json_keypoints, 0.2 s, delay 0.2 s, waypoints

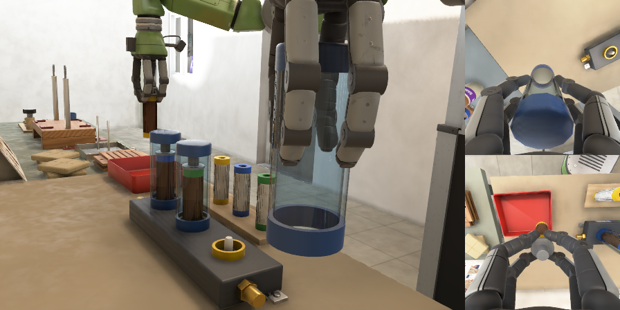R 600 -298 224, 0 0 -100, -34 94 0, 5, tips 19 -11 144, 18 10 144, -18 10 144, -18 -11 145. L 501 437 252, 0 0 -100, -20 -98 0, 35, tips 19 25 145, 18 -26 145, -18 -26 145, -18 26 145. Base. Camera 617 707 300, -21 -95 -21, -98 21 3
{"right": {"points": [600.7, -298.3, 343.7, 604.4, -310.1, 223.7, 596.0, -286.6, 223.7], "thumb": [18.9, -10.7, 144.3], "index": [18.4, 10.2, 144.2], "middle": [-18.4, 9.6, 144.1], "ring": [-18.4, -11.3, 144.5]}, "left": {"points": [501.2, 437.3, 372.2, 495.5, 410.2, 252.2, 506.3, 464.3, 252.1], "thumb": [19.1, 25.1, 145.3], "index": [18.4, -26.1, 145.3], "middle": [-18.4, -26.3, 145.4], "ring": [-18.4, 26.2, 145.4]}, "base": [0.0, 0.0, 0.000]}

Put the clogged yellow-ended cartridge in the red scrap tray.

{"right": {"points": [600.6, -298.8, 323.7, 603.6, -307.8, 203.7, 596.9, -288.9, 203.8], "thumb": [18.2, 5.6, 135.5], "index": [20.4, -16.8, 128.2], "middle": [-16.4, -17.4, 128.2], "ring": [-16.4, 17.8, 127.5]}, "left": {"points": [501.9, 437.7, 372.9, 497.3, 417.5, 253.0, 505.2, 457.3, 252.8], "thumb": [17.2, -13.2, 126.0], "index": [21.4, 29.0, 106.3], "middle": [-16.4, 28.6, 106.6], "ring": [-15.4, -27.8, 108.4]}, "base": [0.1, 0.0, 0.000]}
